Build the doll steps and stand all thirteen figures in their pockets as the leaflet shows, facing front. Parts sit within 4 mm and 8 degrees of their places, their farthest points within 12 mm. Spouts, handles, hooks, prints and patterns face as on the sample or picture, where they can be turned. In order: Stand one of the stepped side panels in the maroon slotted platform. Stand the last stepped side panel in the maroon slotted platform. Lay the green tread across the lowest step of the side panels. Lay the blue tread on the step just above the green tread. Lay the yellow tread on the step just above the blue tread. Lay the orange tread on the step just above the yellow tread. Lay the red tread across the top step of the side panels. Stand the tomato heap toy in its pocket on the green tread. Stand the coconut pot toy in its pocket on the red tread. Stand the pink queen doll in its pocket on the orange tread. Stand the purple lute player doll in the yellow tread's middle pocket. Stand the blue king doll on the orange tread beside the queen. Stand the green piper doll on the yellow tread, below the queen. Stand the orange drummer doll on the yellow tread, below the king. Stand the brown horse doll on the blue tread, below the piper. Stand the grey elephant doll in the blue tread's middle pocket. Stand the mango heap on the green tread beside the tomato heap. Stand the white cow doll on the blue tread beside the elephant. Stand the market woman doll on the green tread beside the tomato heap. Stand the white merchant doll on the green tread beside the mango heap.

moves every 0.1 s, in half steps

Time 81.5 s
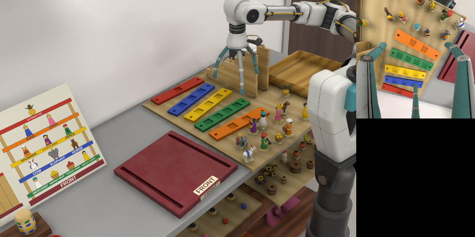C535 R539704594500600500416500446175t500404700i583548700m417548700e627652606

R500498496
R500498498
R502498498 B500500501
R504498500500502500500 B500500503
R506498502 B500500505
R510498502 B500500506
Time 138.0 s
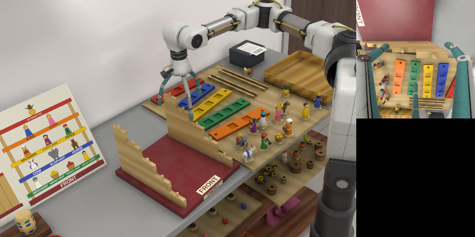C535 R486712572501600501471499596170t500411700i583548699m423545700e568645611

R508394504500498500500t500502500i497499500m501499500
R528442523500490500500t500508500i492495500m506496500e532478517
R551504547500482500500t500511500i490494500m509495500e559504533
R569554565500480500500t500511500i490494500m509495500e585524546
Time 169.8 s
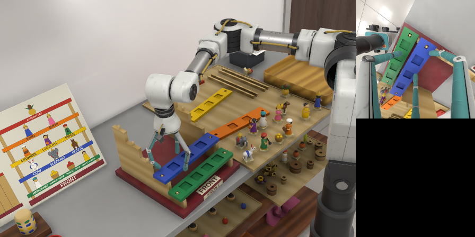C535 R476722500503600504426499568087t500450699i543525700m457525699e530646569

R502478498
R504454504
R509426528
R517408556
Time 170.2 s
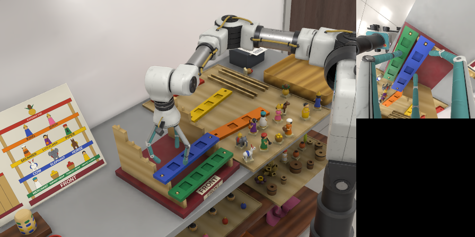C535 R476714502503600504426499568087t500450699i543525700m457525699e531643571

R526410597498500500500
R536420625
R541438645e580472610
R543450653500498500500
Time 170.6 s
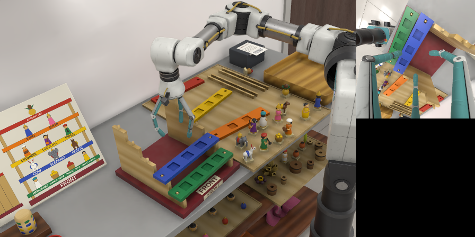C535 R481702522502600503426500568087t500450699i543525700m457525699e540638585

R543462657
R543470659
R543474659500500500500
R543474659
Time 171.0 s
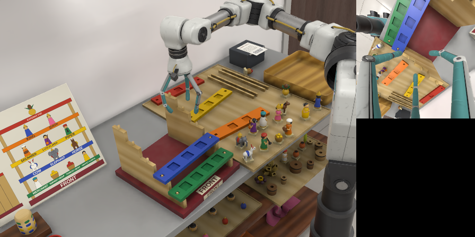C535 R488697548502600502426500567087t500450699i543525700m457525699e555637602

R543474661e605504576
R543476661e603500566
R543476661500498500500
R545476659
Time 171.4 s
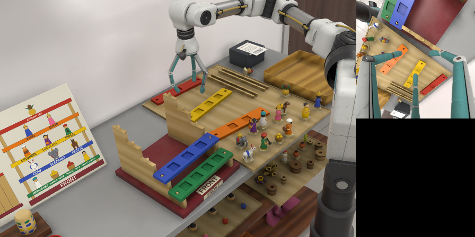C535 R495694575502600502426500567087t500450699i543525700m457525699e572637613

R545476659
R543480659
R543496659500500500500e583514532
R541518655e580520527
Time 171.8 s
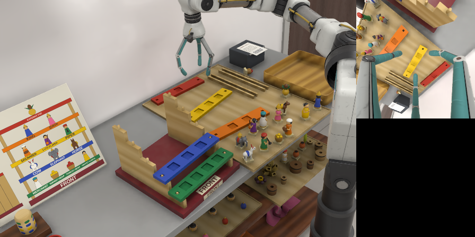C535 R501692601501600501425500566087t500450699i543525700m457525699e586639620

R539554643500498500500e574528523
R536586627500498502500e562534519
R530618603
R523636580
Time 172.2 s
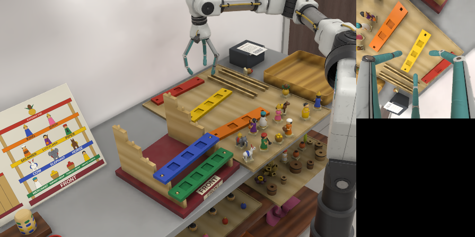C535 R506706622501600500425501566087t500450699i543525700m457525699e597644623

R517650556
R513658540
R510656524500498502500
R508644514
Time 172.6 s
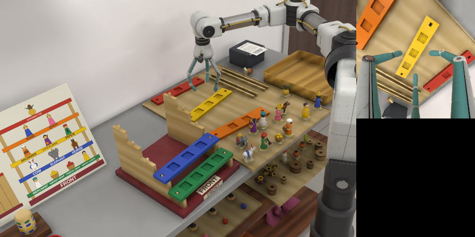C535 R508732629501600500424501565087t500450699i543525700m457525699e600652624

R504614506e500534498
R502580500e496522498
R502546496e496510498
R502524496
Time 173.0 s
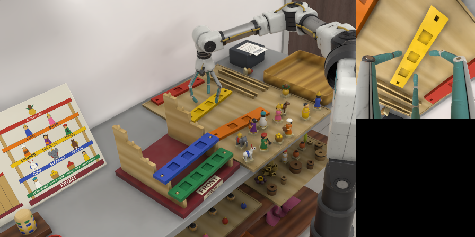C535 R509745629500600500424500565087t500450699i543525700m457525699e599656624

hold
hold
hold
hold
R500510498
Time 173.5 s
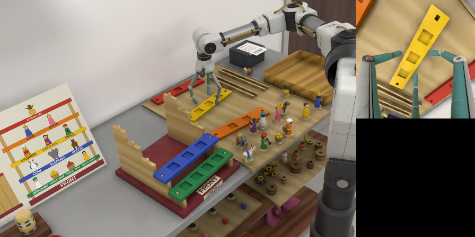C535 R508746630500600500424500565087t500450699i543525700m457525699e599657624

R500522500
R500532500
R500530498
hold
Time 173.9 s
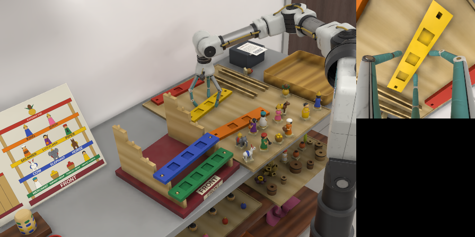C535 R508751630500600500424500565087t500450699i543525700m457525699e599658623

R502508496
hold
Rt500503500i498499500m503499500
Rt500509500i493496500m507496500
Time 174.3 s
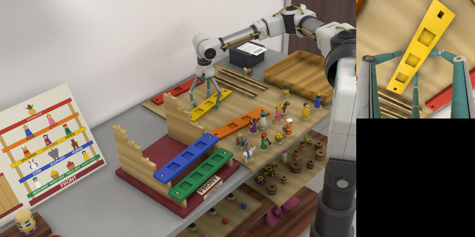C535 R508752630500600500424500565086t500451699i543525700m457525699e598659623

Rt500512500i490494500m510494500
Rt500512500i490494500m510494500
Rt500501500i496496500m500499500
Rt500506499i496494499m504495499
Rt500512498i490490498m511490498
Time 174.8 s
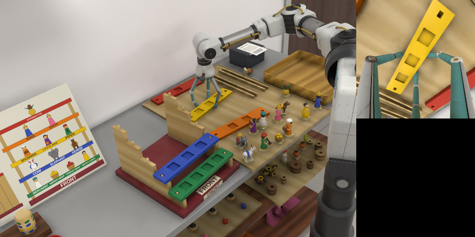C535 R508752630500600500424500565073t500456700i535522700m464523700e598659623

Rt500517497i485488496m516488496
Rm513488497
R502496498t500515498i492489498m507488498
R502494498i495488499m504488499
R502488498i496487499m504487499
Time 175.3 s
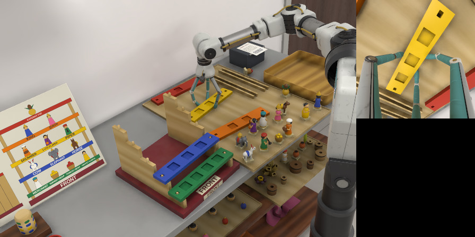C535 R508752630500600500424500565064t500456699i529521699m470521699e599659623

R500480498
R500470496t500516497i497487498m504487498
R500464496
R502464496i498487498m502487498
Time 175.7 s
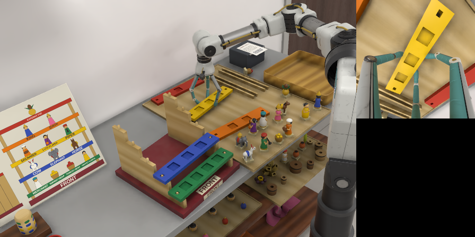C535 R508749630500600500424500565065t500455699i530519699m470519699e599658623

R502470496
R502478496
R502484498i500488499m501488499
hold
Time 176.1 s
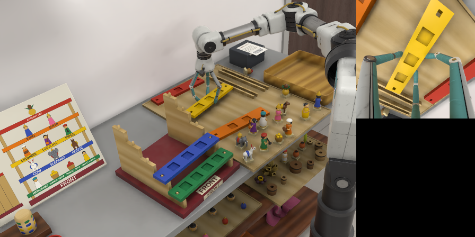C535 R508745630500600500424500565065t500454699i530518699m470518699e600657624

hold
hold
hold
R500476496
R500450494
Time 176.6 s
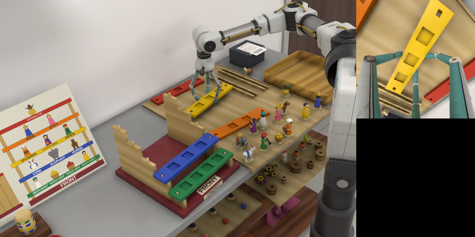C535 R508744630500600500424500565065t500454699i530518699m470519699e600657624

R500410492
R500378488e502460504
R496350480500502500500
R493336470
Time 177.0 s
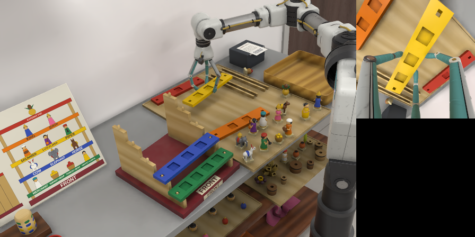C535 R508728629499600500424500565065t500454699i530518699m470519699e600651624

R487332454
R479338436
R472356411
R464374389500502498500
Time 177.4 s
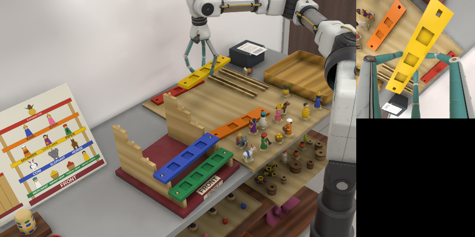C535 R505705622499600500425500566065t500454699i530518699m470519699e596644623

R456406367e428456477
R451436351
R449466339
R447488335
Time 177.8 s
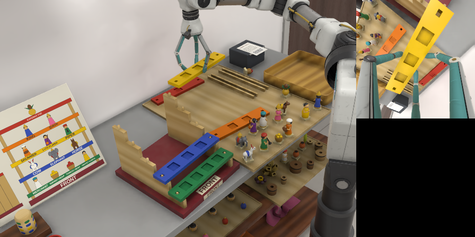C535 R497690598500600500425500567065t500454699i530518699m470519699e584637619

R445500333e411488458
R445506333e405488450
R445508333e405490444
R445510333498502500500e405494438
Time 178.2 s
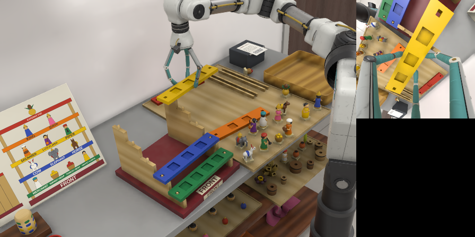C535 R488690571500600500425500567065t500454699i530518699m470519699e568635611

R445516333e403498430
R447524335e401504422
R449542341e406512418
R453562351e415522420
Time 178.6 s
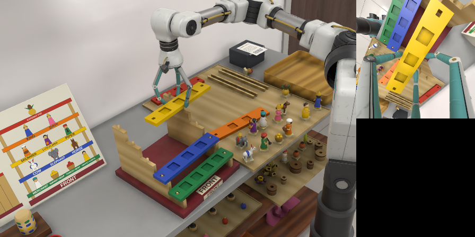C535 R479694545501600500426501567065t500454699i530518699m470519699e552635598

R462584381
R472596411
R485586450
R494564476
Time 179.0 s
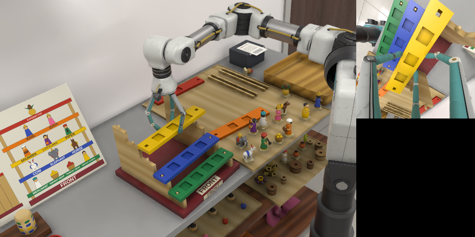C535 R473709529501600500426501567065t500454699i530518699m470519699e542641589

R500538490
R504520496
R502508498
hold
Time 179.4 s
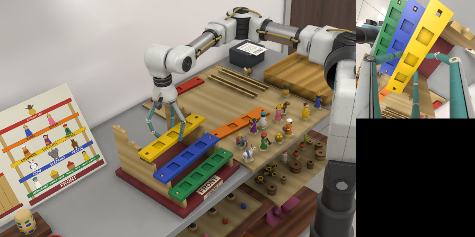C535 R473714528500600499426501567065t500454699i530518699m470519699e542644589

hold
hold
hold
R498500500500502500500
R496504502
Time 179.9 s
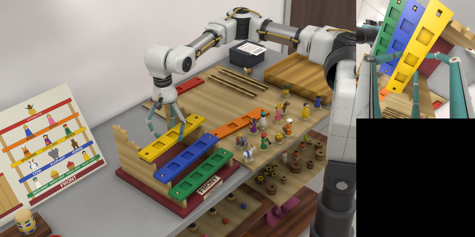C535 R473714528500600499426501568065t500454699i530518699m470519699e542644589

R496506502
R498506500
R502508498
R502512498
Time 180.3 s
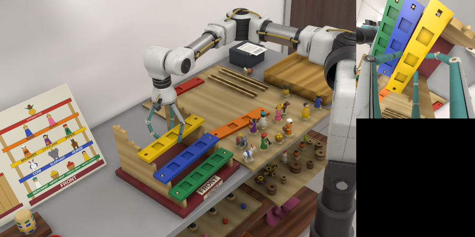C535 R472716529500600499427501568065t500454699i530518699m470519699e542645589

R504518496
R504522496
R502518496
R502512496t500514498i498493499m502493499
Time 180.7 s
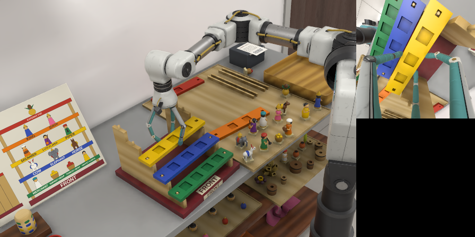C535 R472719529500600499427501568065t500454699i531518699m470518699e542647589

Rt500505500i500497500m500497500
Rt500499500i501500500m499500500
Rt500499500i502500500m498500500
Rt500498500i502500500m498500500
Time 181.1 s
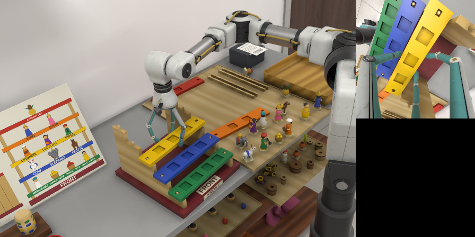C535 R472720529501600499427501568069t500452699i531519699m469520699e542647589

Rt500498500i503501500m497501500
Rt500495500i507503500m493503500
Rt500495500i511505500m487506500
Rt500498500m491504500
